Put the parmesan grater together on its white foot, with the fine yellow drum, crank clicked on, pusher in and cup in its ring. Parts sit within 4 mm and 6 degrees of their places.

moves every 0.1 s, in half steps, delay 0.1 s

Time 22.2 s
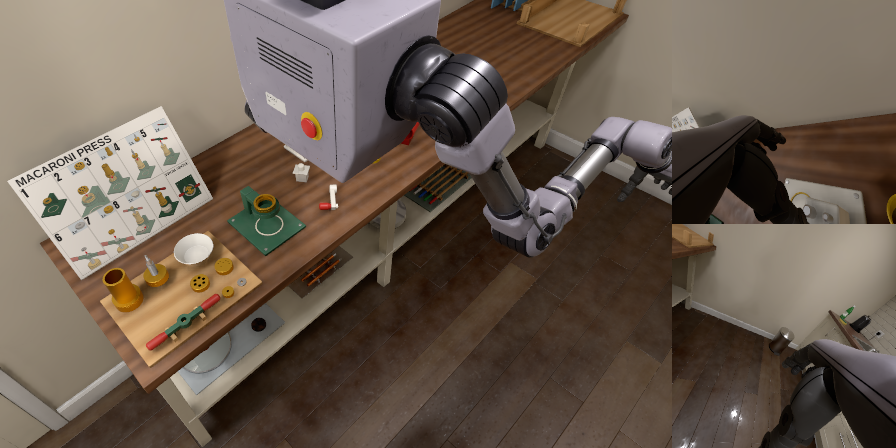C548 R673707453501600503593497537096t515488623i526605624m505606625r484606622l460602603e583676401 L471721580500600502599500485096t515512623i526395624m505394625r484394622l460398603e451681507

hold
B500499502
B501496507
B501491514
B502485521
B503480529
B504476536
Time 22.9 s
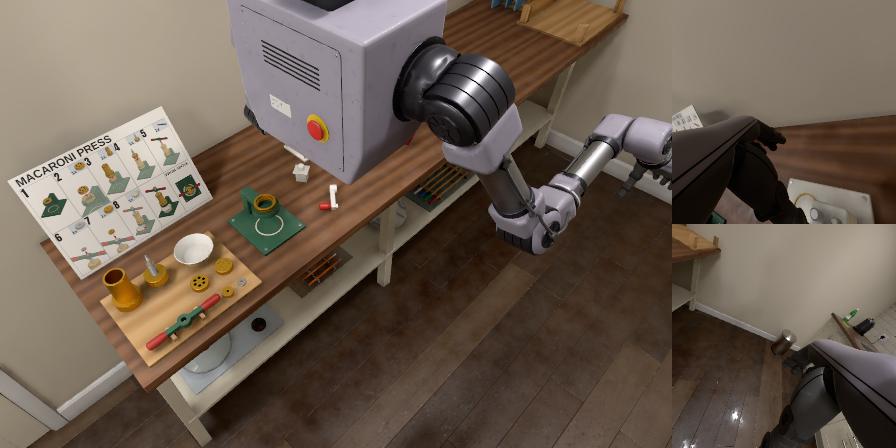C548 R675707458501600503592498540096t515488623i526605624m505606625r484606622l460602603e586676402 L468721577500600502599500488096t515512623i526395624m505394625r484394622l460398603e451681503

B504472543
B505468549
B506464554
B507460561
B508456567
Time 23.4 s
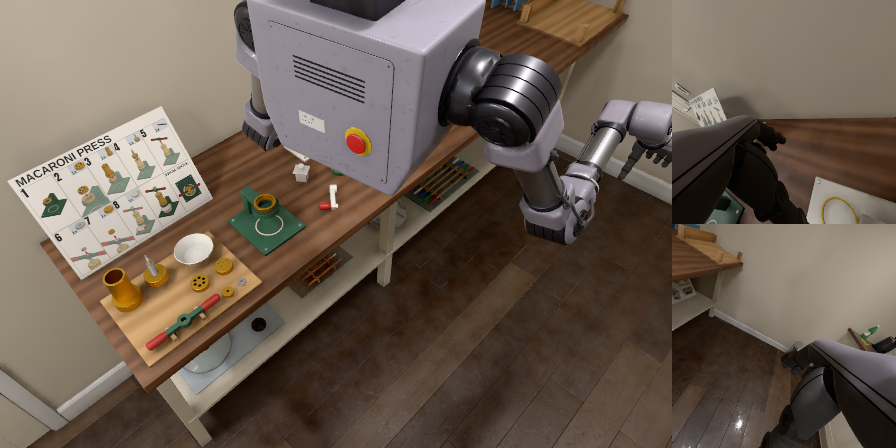C548 R680707477501600503584498554096t515488623i526605624m505606625r484606622l460602603e601676408 L457721563500600502600500504096t515512623i526395624m505394625r484394622l460398603e452681487

B509453571
B509451575
B509449578
B510446583
B511445584
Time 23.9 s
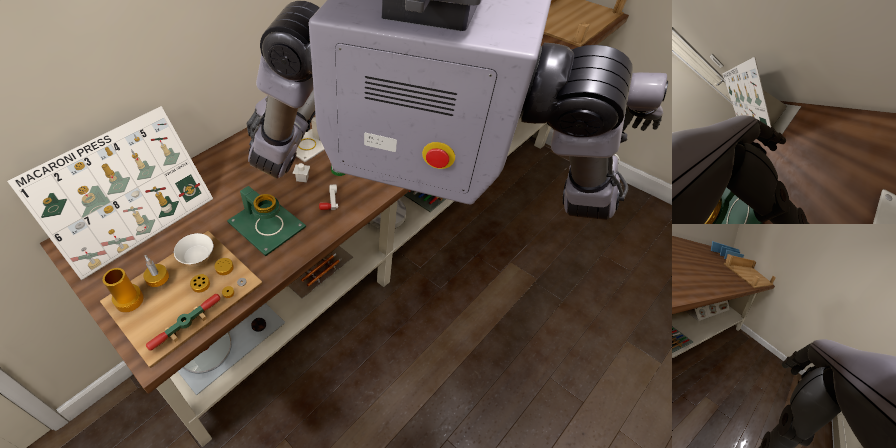C548 R682707510500600503568498574096t515488623i526605624m505606625r484606622l460602603e624676423 L445721536499600502596500529096t515512623i526395624m505394625r484394622l460398603e459681461

B512443587
B512442589
B512441590
B512441590
B512441589
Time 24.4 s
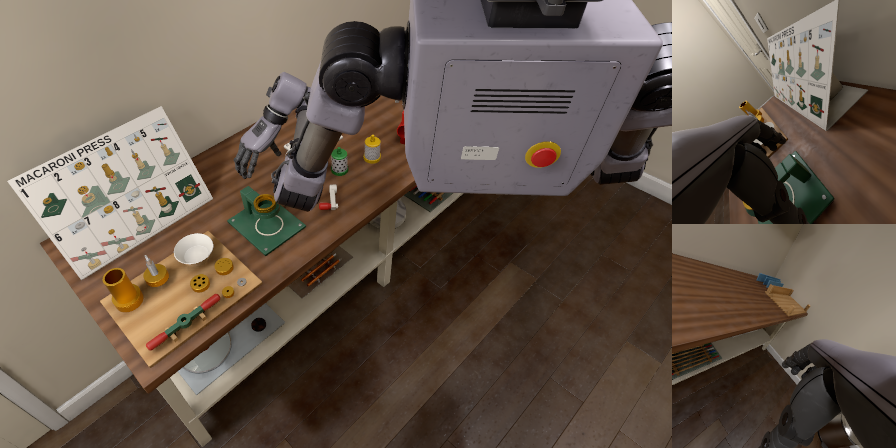C548 R674707549499600503542498591096t515488623i526605624m505606625r484606622l460602603e645676448 L440721501499600502582500557096t515512623i526395624m505394625r484394622l460398603e476681434

B511443588
B511444587
B511445585
B511446583
B510448579
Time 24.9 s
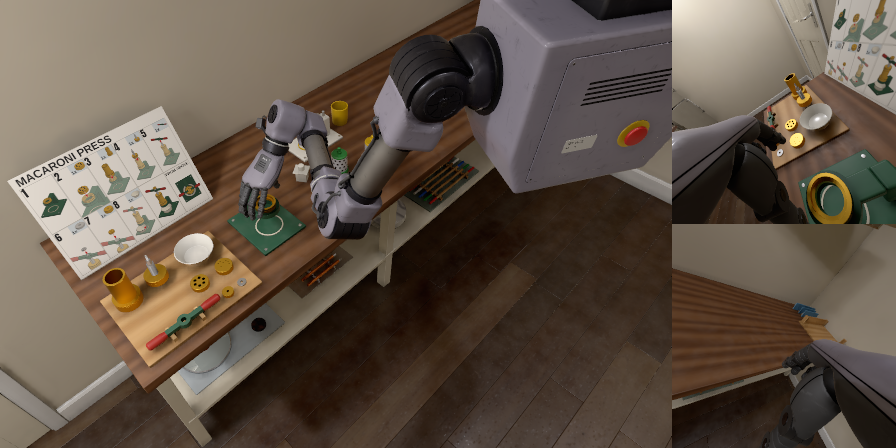C548 R654707583498600502512498599096t515488623i526605624m505606625r484606622l460602603e657676479 L446721466498600502561500580096t515512623i526395624m505394625r484394622l460398603e501681414

B509452573
B508454570
B508458564
B507461559
B506465553
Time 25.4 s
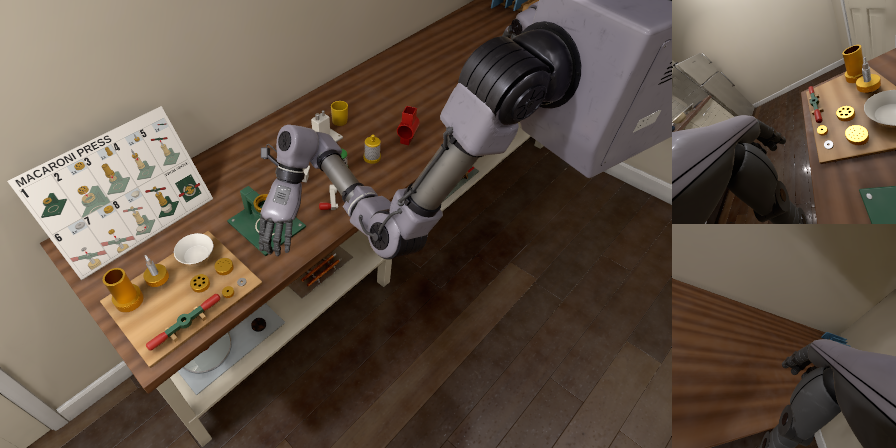C548 R629707607497600502486498599096t515488623i526605624m505606625r484606622l460602603e659676507 L459721439498600501537500593096t515512623i526395624m505394625r484394622l460398603e526681403

B505469547
B504473542
B503477535
B502482528
B502486521
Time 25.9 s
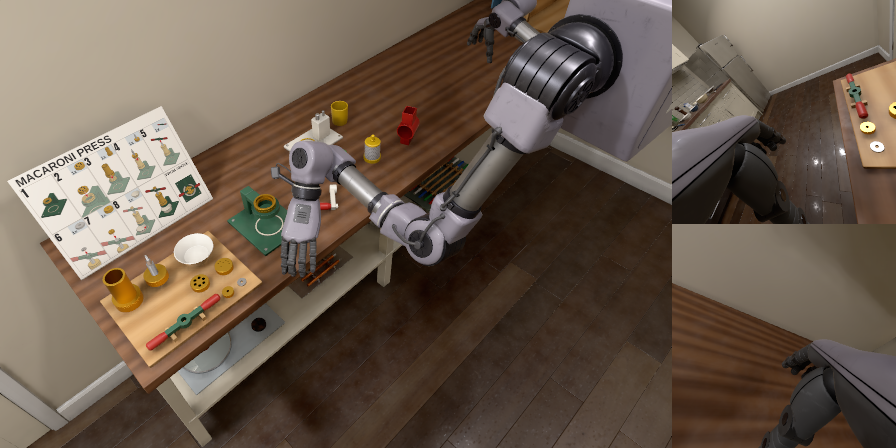C548 R611707618497600502470498595096t515488623i526605624m505606625r484606622l460602603e657676524 L471721424498600501522500598096t515512623i526395624m505394625r484394622l460398603e543681400

B501492513
B501496507
B503495509
B509488522
B517478539
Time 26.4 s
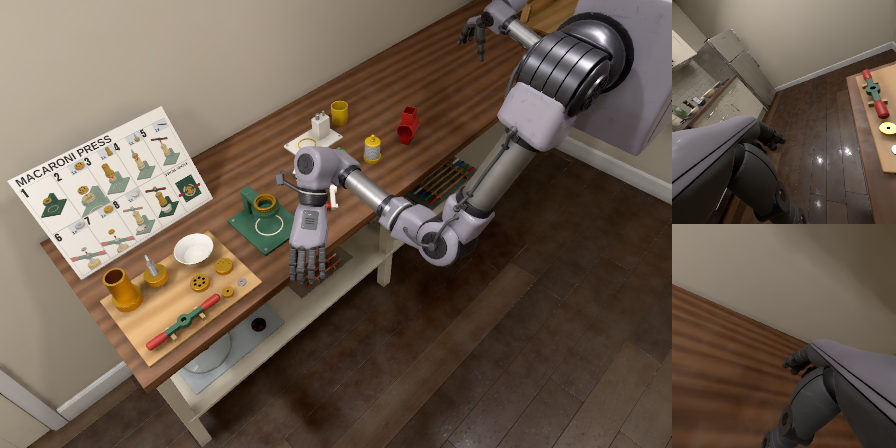C548 R604707620497600501465498594096t515488623i526605624m505606625r484606622l460602603e656676529 L474721420498600500517500599096t515512623i526395624m505394625r484394622l460398603e547681399

B524470555
B528465565
B530463571
B530463571
B529465567
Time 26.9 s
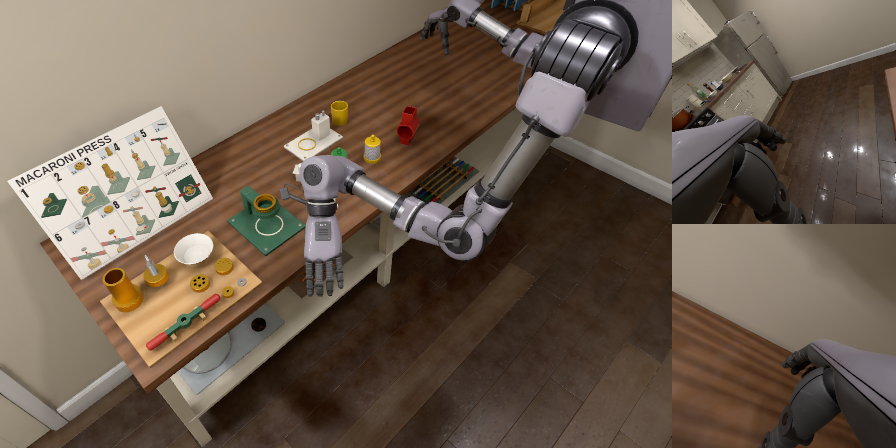C548 R572707632497600501448498585096t515488623i526605624m505606625r484606622l460602603e640676551 L483721410498600500498500600096t515512623i526395624m505394625r484394622l460398603e559681403

B524471556
B518478542
B510488524
hold
hold
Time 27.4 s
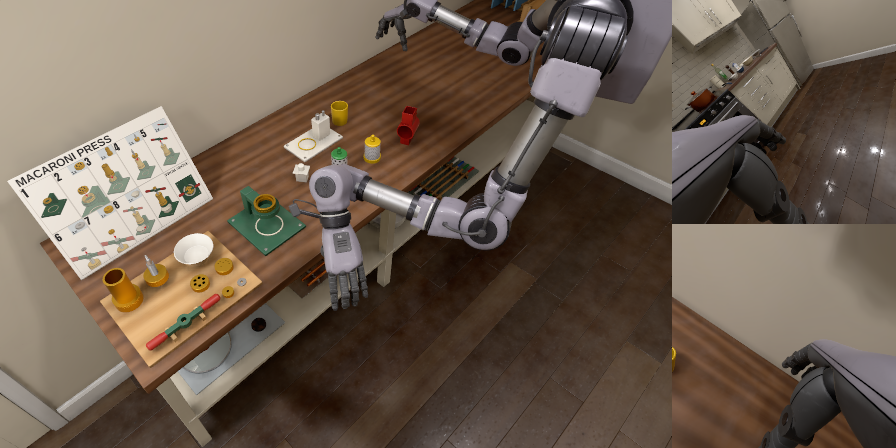C548 R540706636497600500433498574096t515488623i526605624m505606625r484606622l460602603e622676569 L492721402497600500480500598096t515512623i526395624m505394625r484394622l460398603e568681409

hold
hold
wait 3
Rr500499500
Rr502482501l501495503
Rr504452489l507468506
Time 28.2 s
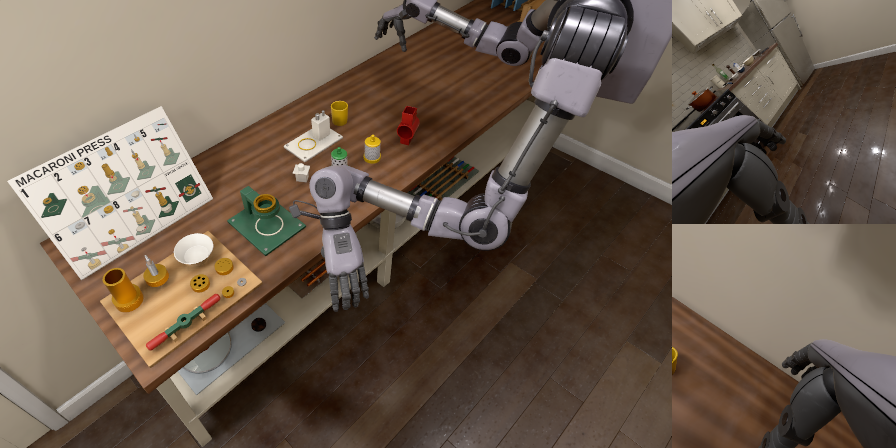C548 R541707636496600500433498574096t515488623i526605624m505606625r484606622l460602603e622676569 L492721402498600499480500598096t515512623i526395624m505394625r484394622l460398603e568681409

Rr505439461l512441488
Rr503459450l510447461
Rr500485459l505473453
Rr500498485
Rr500500494l500500492
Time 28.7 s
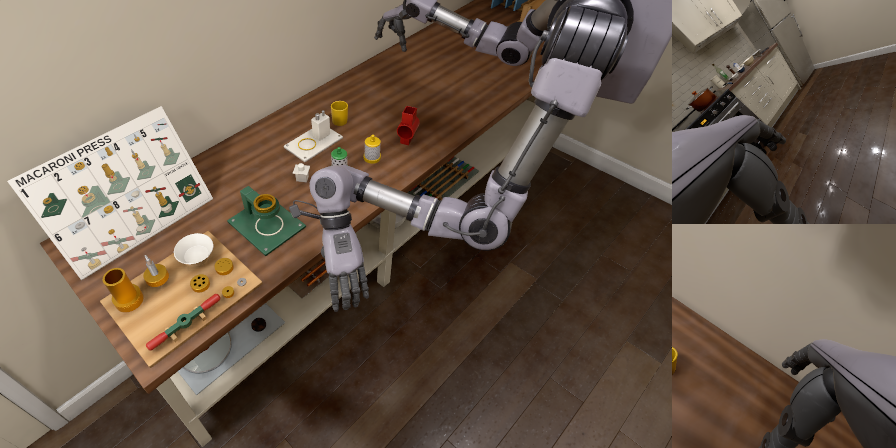C548 R541707636496600500433498574096t515488623i526605624m505606625r489540573l473537571e622676569 L492721402498600500480500598096t515512623i526395624m505394625r484394622l460398603e568681409

R501500497t500501500i500499500m500499500l500500497
R504504475496494501500t500504501i500496501m500495500
R510510450491488505500t500507501i499493501m500492500r500500499
R518516424486482509500t500510501i499491501m500490500
R522522410482478510500t500511500i499490500m500490500
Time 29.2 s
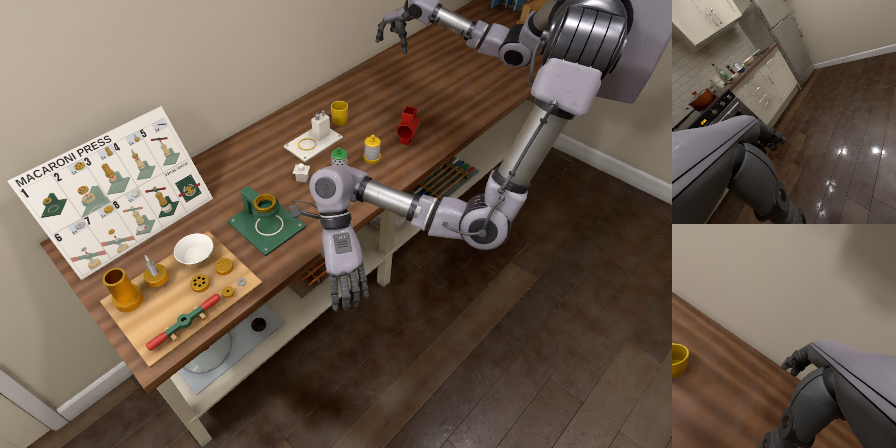C548 R541707631495600497430498572094t515492624i525601625m505601625r489540567l473537560e625678568 L492721402498600500480500598096t515512623i526395624m505394625r484394622l460398603e568681409

R525526400481478511500t500511500i499490500m500489500
R524526399481478511500t500510500i499490500m500489500
R527528395479478512500i500496500m500495500
R527526400479480513500t500505500i500497500m500495500
R529528399479480513500i500500499m500498500
